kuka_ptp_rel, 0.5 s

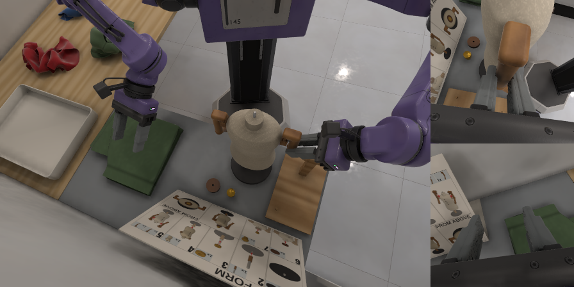R joints 158 56 30 127 41 84 71, 532 -327 1038, 67 -37 -65, -49 -87 0, 58. L joints 106 38 74 77 124 89 -105, 546 80 1013, -23 -70 -68, -95 31 0, 20. Torso joints 684. Base. Camera 757 -38 1559, -38 -12 -92, -3 99 -12

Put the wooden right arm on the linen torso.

L: PTP_REL {A1 -0.93, A2 0.30, A3 -0.16, A4 0.48, A5 -0.04, A6 -1.02, A7 -0.19}
L: GRIP(0.0)
